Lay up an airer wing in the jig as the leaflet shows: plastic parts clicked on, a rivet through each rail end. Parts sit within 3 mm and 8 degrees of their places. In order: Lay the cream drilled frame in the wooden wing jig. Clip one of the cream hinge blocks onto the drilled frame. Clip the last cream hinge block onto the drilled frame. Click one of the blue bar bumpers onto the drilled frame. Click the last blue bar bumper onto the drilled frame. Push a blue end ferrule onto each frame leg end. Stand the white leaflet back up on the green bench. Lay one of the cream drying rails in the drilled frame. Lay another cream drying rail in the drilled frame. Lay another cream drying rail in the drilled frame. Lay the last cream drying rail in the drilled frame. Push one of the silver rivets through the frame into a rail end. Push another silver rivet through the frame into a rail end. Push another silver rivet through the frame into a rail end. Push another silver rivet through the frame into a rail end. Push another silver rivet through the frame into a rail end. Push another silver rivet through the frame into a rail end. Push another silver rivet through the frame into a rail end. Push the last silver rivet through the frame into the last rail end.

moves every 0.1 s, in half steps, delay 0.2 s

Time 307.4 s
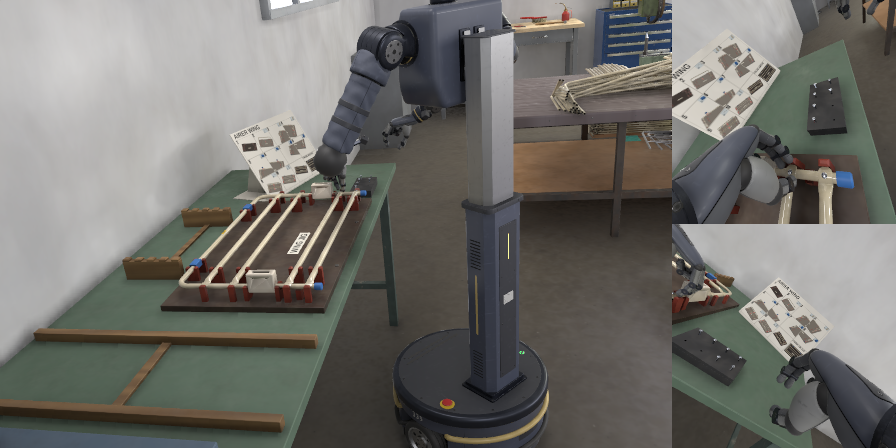C522 R541655830466594508408466521032t515524624i523570625m506570625r490540566l479539560e645577807 L486669760508600503534500406015t515468624i524438625m506438625r490460566l478461560e482615655

L520446530500506500500t501491497i499504499m500505499r500500497l500500497
L538454559500508500500t500503501i500500501m500499501r500500501l500500501
L553472585500512500500
L558488599500514500500r500500502l500500502
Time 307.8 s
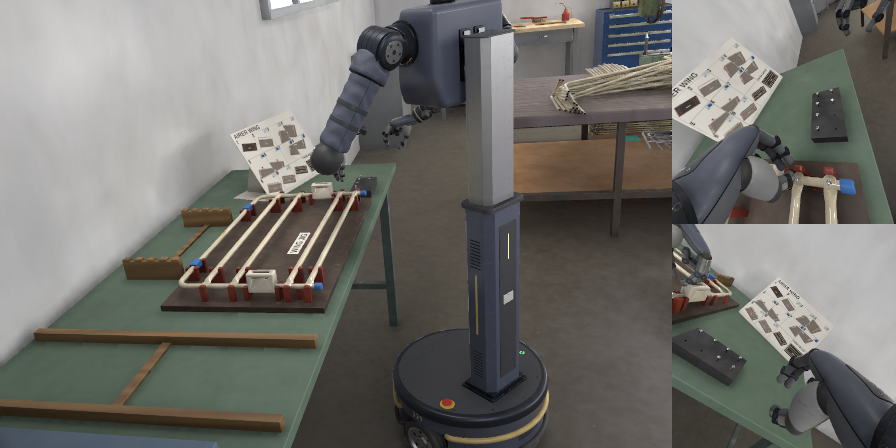C522 R541655829467594508408466521032t515524624i523570625m506570625r490540566l479539560e645577807 L487660762508600503532500405003t515460622i523441624m506442624r490460564l479461558e480614658

L563502603500514500500m500499500
L562510600500514500500
L560520596500514500500
L555530589502512501500e535492589
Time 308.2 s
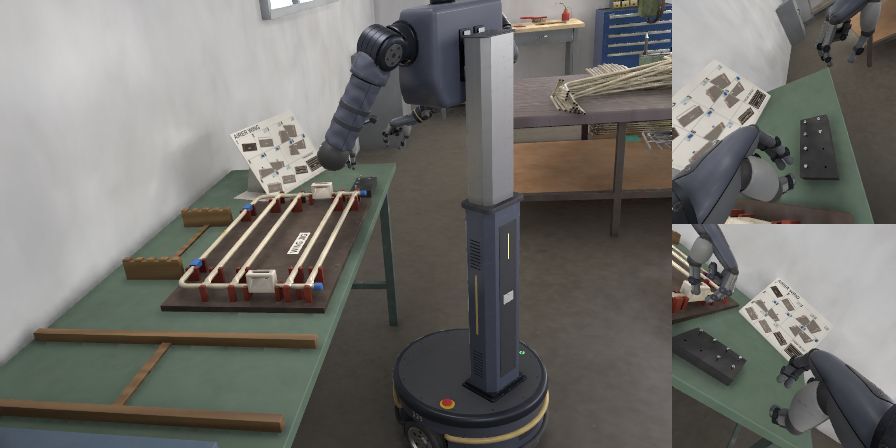C522 R541655830467594508408466521032t515524624i523570625m506570625r490540566l479539560e645577807 L499657782509600502523500403011t515466624i524440626m506440626r490460566l478461560e485617678

L542548567502510501500
L524562541
L511554516501502498500
L502534501
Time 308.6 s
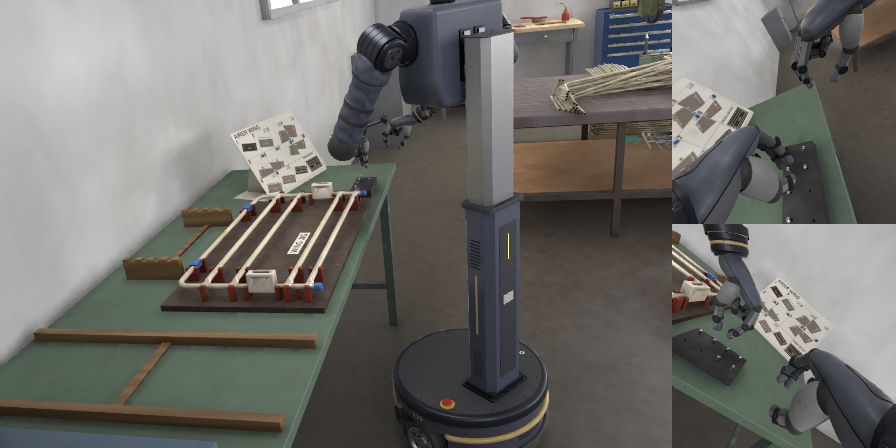C522 R541655830467594508408466521032t515524624i523570625m506570625r490540566l479539560e645577807 L511663800508600501514499401012t515466624i524440626m506440625r490460566l478461560e493616697

L497518498
hold
L500500500
hold
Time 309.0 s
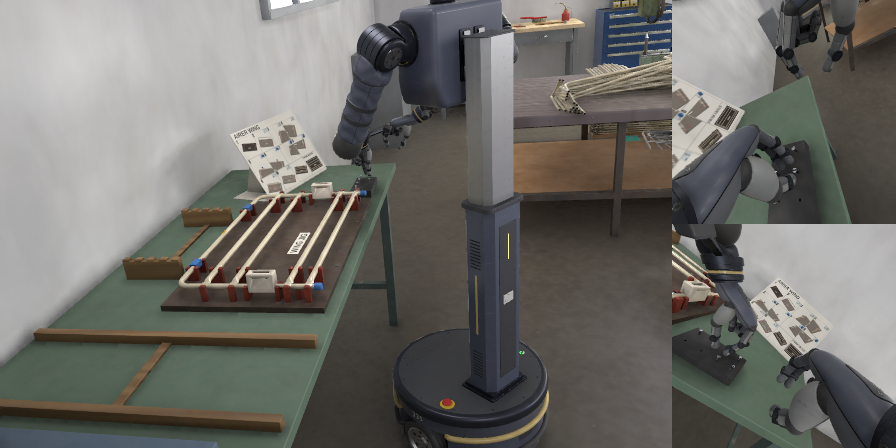C522 R541655830467594508408466521032t515524624i523570625m506570625r490540566l479539560e645577807 L512672803509600501513500401012t515466624i524440626m506440625r490460566l478461560e496616699

L500502500
L502508501
L505516504
L505524504
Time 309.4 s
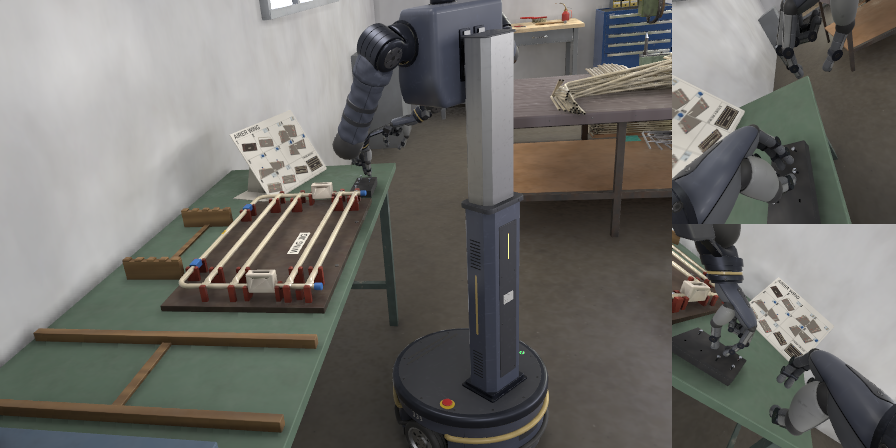C522 R541655830466594508408466521032t515524624i523570625m506570625r490540566l479539560e645577807 L512672803509600501513500401012t515466624i524440626m506440625r490460566l478461560e496616699

L506528502
L503524500
L500516500
L500508500
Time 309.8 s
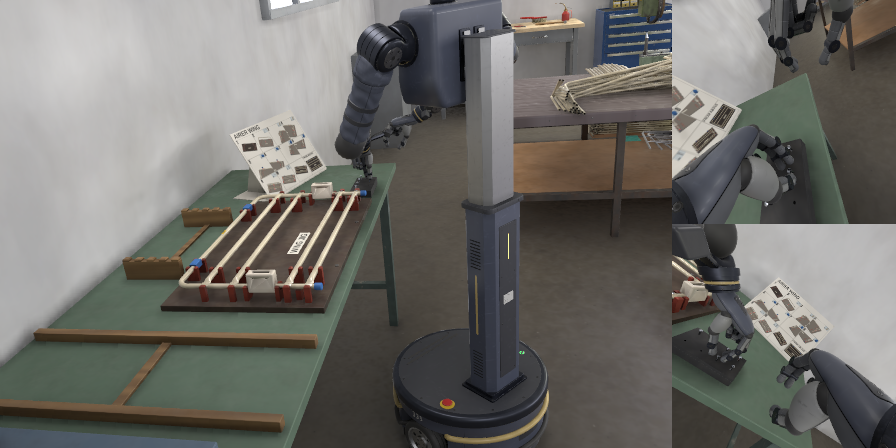C522 R541655830466594508408466521032t515524624i523570625m506570625r490540566l479539560e645577807 L513677803509600501513500401012t515466624i524440626m506440625r490460566l478461560e498617700

hold
hold
hold
Lt500497500i499502500m499503500
hold
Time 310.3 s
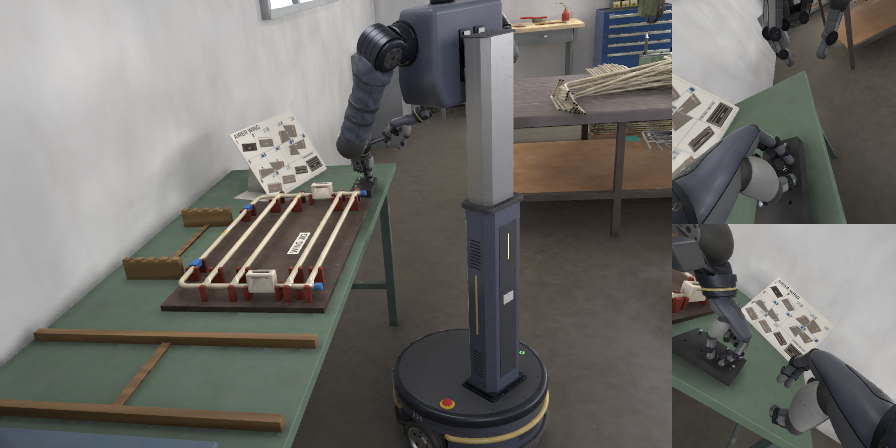C522 R541655830466594508408466521032t515524624i523570625m506570625r490540566l479539560e645577807 L513679804509600501513500401012t515466624i524440626m506440625r490460566l478461560e498617701

Lt500496500i499502500m499503500
Lt500496500i499502500m499504499
Li499502500m499504499
Li499502500m499504499
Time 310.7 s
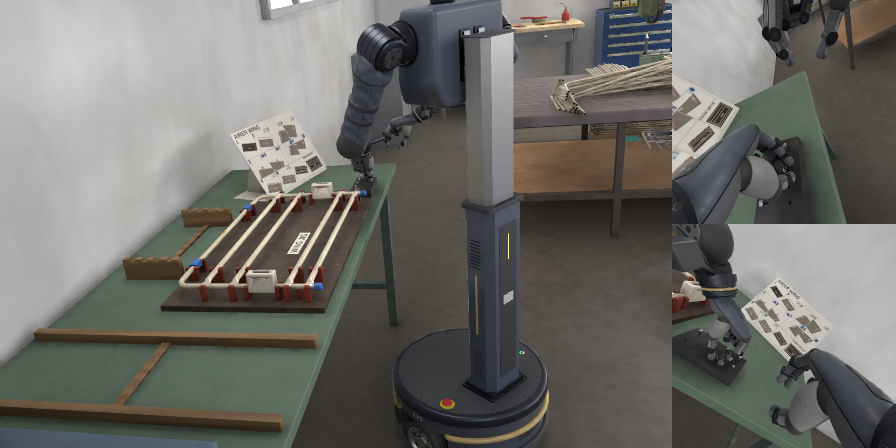C522 R541655830466594508408466521032t515524624i523570625m506570625r490540566l479539560e645577807 L513679803509600501513500401006t515463624i523442626m505443625r490460566l478461560e499617701

Li499503499
hold
hold
L500498500
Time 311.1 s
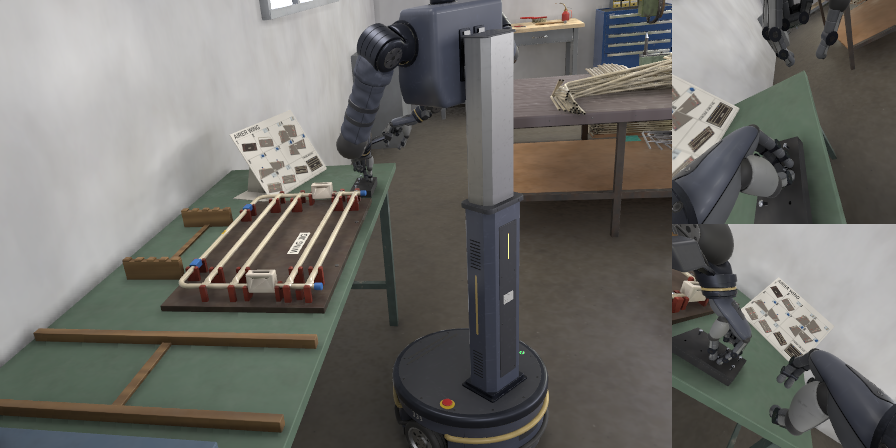C522 R541655830466594508408466521032t515524624i523570625m506570625r490540566l479539560e645577807 L514679803509600501513500401000t515461624i521445625m504447624r490460566l478461560e499617701

L500492500
L500482500
L498470499500498500500
L494454491500484500500
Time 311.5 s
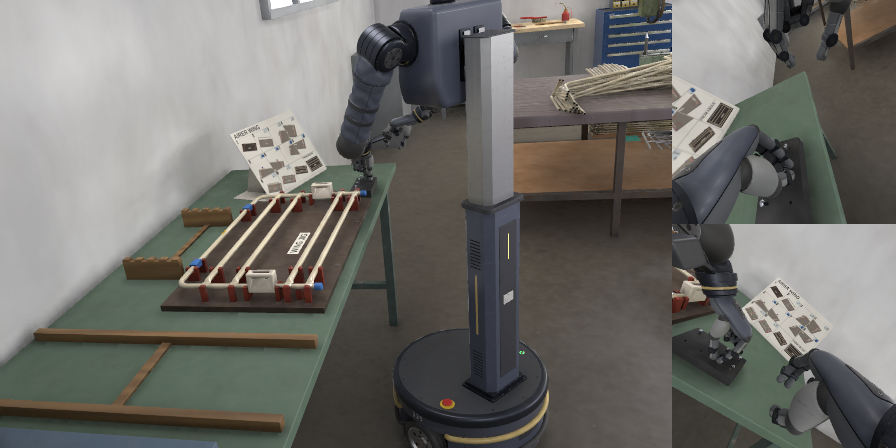C522 R541655830466594508408466521032t515524624i523570625m506570625r490540566l479539560e645577807 L514678803509600501513500401000t515461624i521446625m504448624r490460566l478461560e498617701

L489444484500468500500
L484456478500454500500
L481472473500444500500
L481486473499442502500e539516482
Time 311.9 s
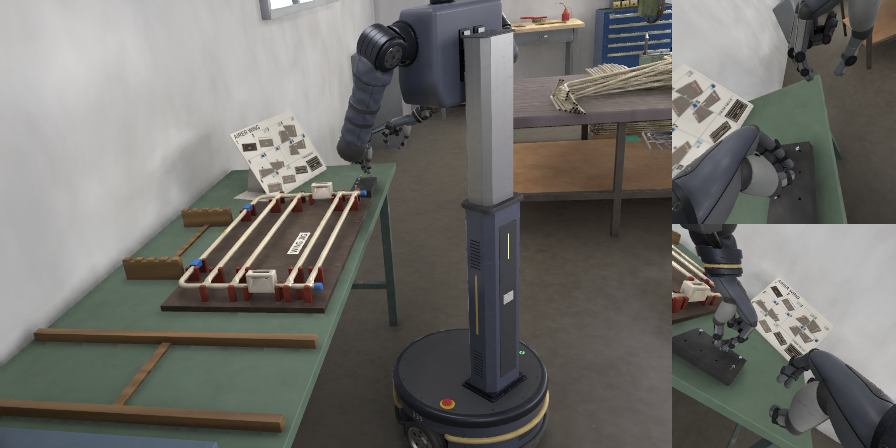C522 R541655830467594508408466521032t515524624i523570625m506570625r490540566l479539560e645577807 L512668801509600503528500404000t515461624i521446625m504448624r490460566l478461560e499618698

L482490474499446502500
L486492482499458502500
L491496488500472500500
L496498495500486500500
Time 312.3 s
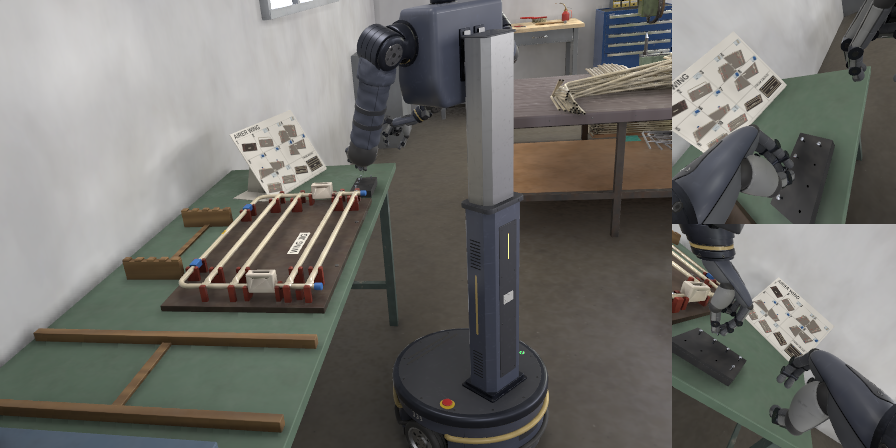C522 R541655830466594508408466521032t515524624i523570625m506570625r490540566l479539560e645577807 L508665796507600506563500423000t515461624i521446625m504448624r490460566l478461560e506622694

hold
hold
L488494493500502500500
L468488486500506500500
